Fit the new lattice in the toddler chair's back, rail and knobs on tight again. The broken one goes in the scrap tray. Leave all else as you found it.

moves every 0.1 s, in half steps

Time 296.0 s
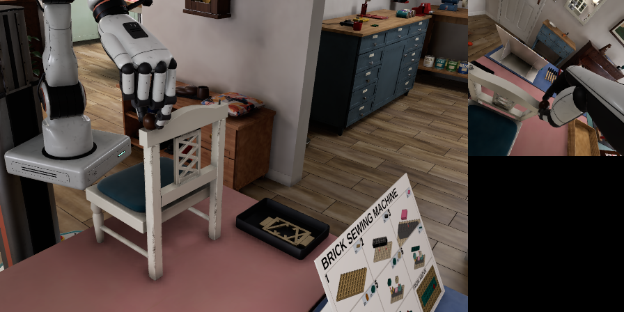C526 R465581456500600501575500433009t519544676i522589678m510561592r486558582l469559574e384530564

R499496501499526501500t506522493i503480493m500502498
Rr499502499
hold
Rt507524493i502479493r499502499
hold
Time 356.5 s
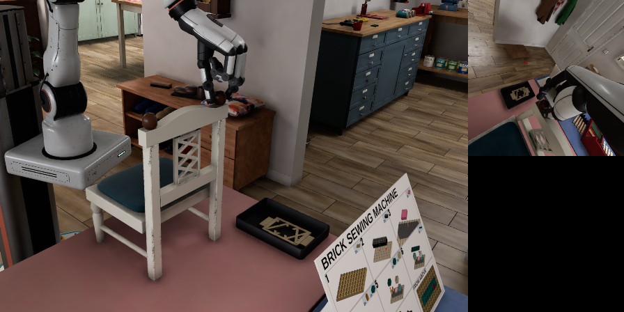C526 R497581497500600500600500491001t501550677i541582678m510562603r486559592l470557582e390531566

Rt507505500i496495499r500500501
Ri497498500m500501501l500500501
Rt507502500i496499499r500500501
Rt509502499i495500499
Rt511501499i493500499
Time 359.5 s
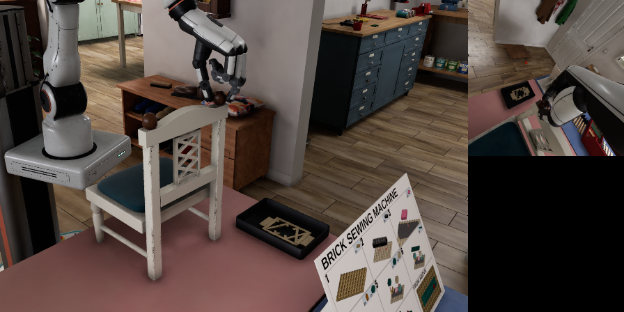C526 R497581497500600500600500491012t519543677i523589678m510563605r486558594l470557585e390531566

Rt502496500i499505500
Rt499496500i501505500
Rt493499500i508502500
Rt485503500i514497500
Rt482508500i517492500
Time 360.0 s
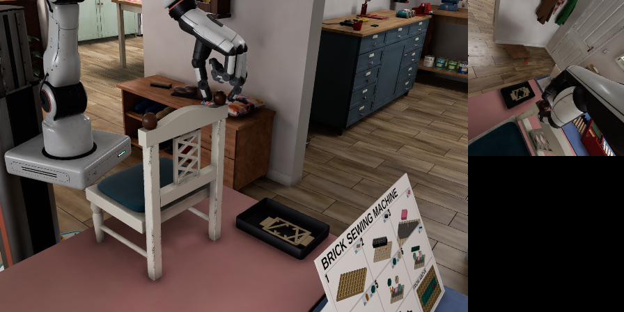C526 R497581497500600500600500491017t513540677i530593678m510563605r486558594l470557585e390531566

Rt487510500i512491500
Rt496509499i505492499
Rt503509500i498492499
Rt506508500i495492499
Rt507505500i496495499
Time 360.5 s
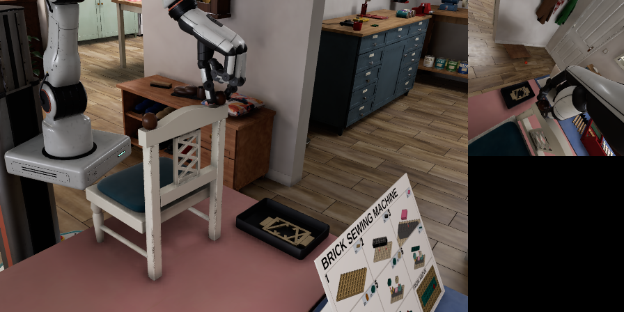C526 R497581497500600500600500491000t502551677i539580678m510563605r486558594l470557585e390531566

Ri497498499
Rt508502499i496499499
Rt509502499i494500499
Rt511501499i493500499
Rt512502499i492500499
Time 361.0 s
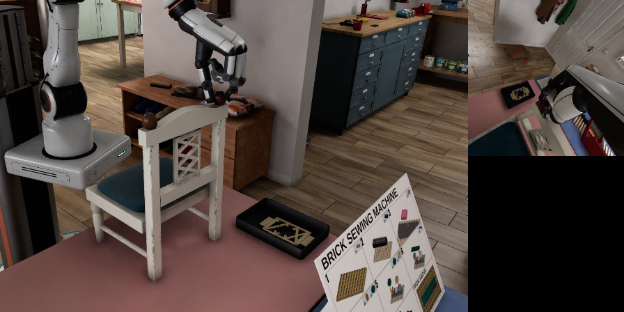C526 R497581497500600500600500491005t506547677i534584678m510563605r486558594l470557585e390531566

Rt513503499i492498499
Rt512504499i493497499
Rt510506498i495496498
Rt505500499i497501499
Rt502497500i498504500
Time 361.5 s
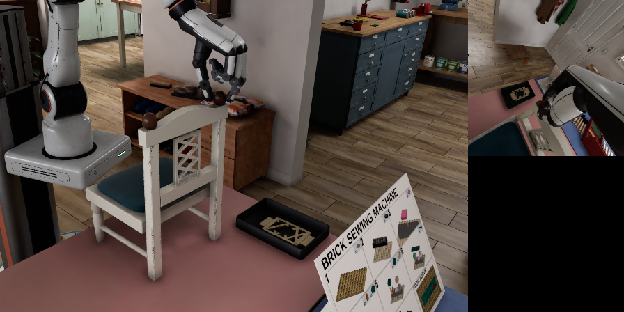C526 R497581497500600500600500491012t520543677i523590678m510563605r486558594l470557585e390531566

Rt501496500i500505500
Rt496497500i505503500
Rt488501500i512499500
Rt482507500i517494500
Rt483510500i515491500
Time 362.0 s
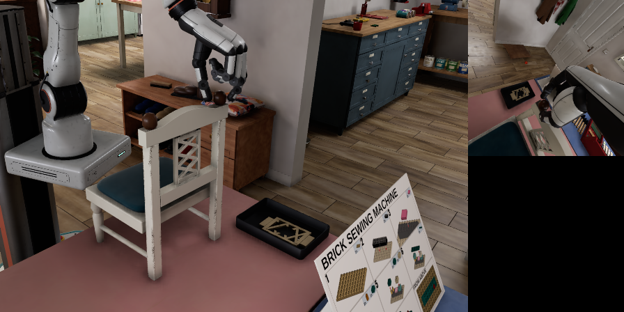C526 R497581497500600500600500491015t509541677i535592678m510563605r486558594l470557585e390531566

Rt491509500i507491500
Rt500508499i499492499
Rt506508499i495492498
Rt508505500
Ri497497499
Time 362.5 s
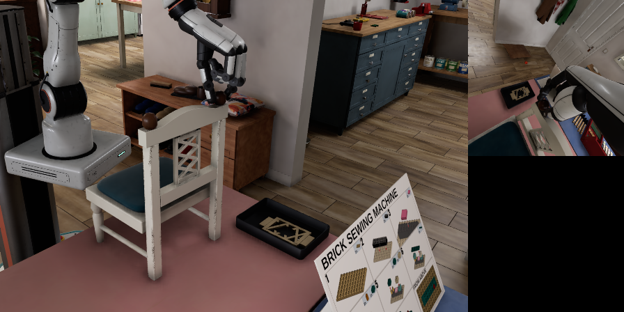C526 R497581497500600500600500491000t502551676i539581678m510563605r486558594l470557585e390531566

Rt507503500i496498499
Rt508502499i495499499
Rt511501499i494500499
Rt512501499i493500499
Rt513502499i492499499
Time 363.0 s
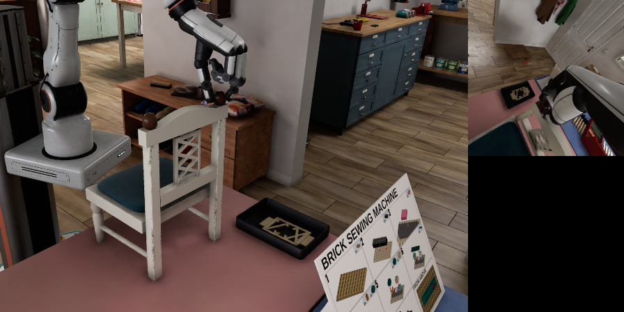C526 R497581497500600500600500491006t507547676i533585678m510563605r486558594l470557585e390531566

Rt512504499i492497499
Rt510505499i493496499
Rt506500500i495501500
Rt503498500i498503500
Rt502496499i500505499
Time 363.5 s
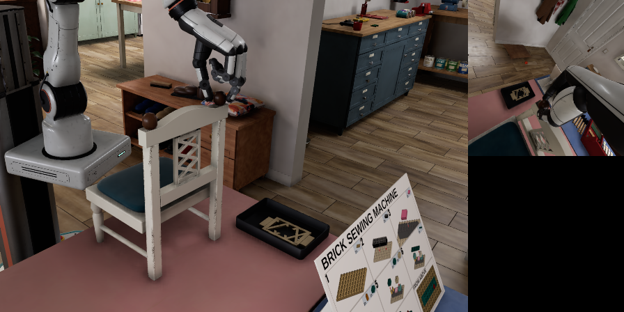C526 R497581497500600500600500491014t520542677i522591679m510563605r486558594l470557585e390531566

Rt498497499i502504499
Rt491499500i509501500
Rt483504500i515496500
Rt482509500i517491500
Rt489510500i511491500
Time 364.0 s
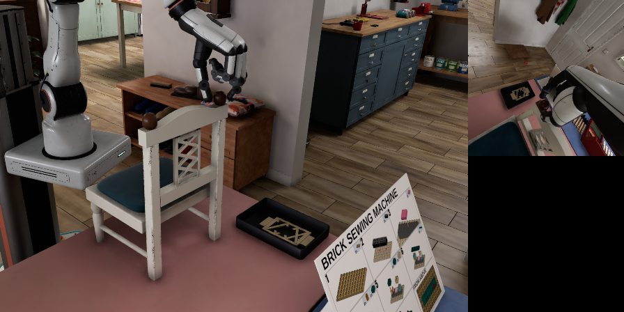C526 R497581497500600500600500491012t505543677i538590678m510563605r486558594l470557585e390531566

Rt498509500i503492500
Rt504508500i497492499
Rt506508499i495492498
Rt506505500i496496499
Rt507503499i497498499
